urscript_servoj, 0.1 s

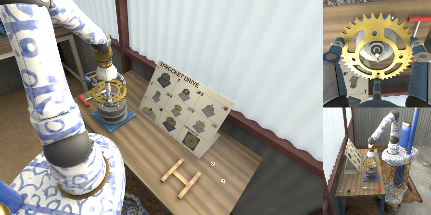R joints -37 22 -34 119 19 41 -29, 455 54 176, 5 1 -100, 94 35 5, 142, tips 0 -84 145, 72 41 145, -66 37 148. Torso joints 576. Base. Camera -161 -244 756, 69 5 -72, 15 -99 7
servoj([-0.6432, 0.3813, -0.5930, 2.0836, 0.3264, 0.7130, -0.5108])
rq_move(0)
set_thumb([0.000, -0.084, 0.145])
set_index([0.072, 0.041, 0.145])
set_middle([-0.066, 0.037, 0.148])
set_torso([0.576])
set_base([0.000, 0.000, 0.0000])

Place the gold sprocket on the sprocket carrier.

servoj([-0.5933, 0.4689, -0.5434, 2.0708, 0.3820, 0.6838, -0.5544])
rq_move(21)
set_thumb([0.001, -0.044, 0.151])
set_index([0.020, 0.008, 0.150])
set_middle([-0.020, 0.010, 0.149])
set_base([0.000, 0.000, -0.0001])
